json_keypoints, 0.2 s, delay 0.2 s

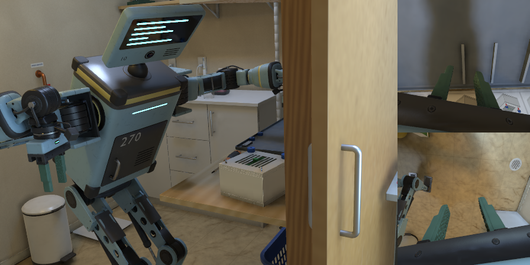R 290 -472 172, 0 0 -100, 39 -92 0, 50. L 409 627 83, -1 0 -100, 17 99 0, 36. Base. Camera 1215 -1020 542, -61 75 -26, 78 62 -7
{"right": {"points": [289.7, -472.3, 292.2, 276.0, -439.9, 172.2, 303.5, -504.7, 172.1]}, "left": {"points": [409.4, 626.8, 202.7, 413.5, 654.8, 82.7, 403.9, 599.3, 82.6]}, "base": [0.0, 0.0, 0.000]}

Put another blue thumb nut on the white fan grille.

{"right": {"points": [289.8, -472.9, 291.8, 276.1, -440.4, 171.9, 303.6, -505.2, 171.8]}, "left": {"points": [409.6, 626.2, 203.0, 413.6, 654.3, 83.0, 404.0, 598.8, 82.9]}, "base": [1.0, -62.1, 0.091]}
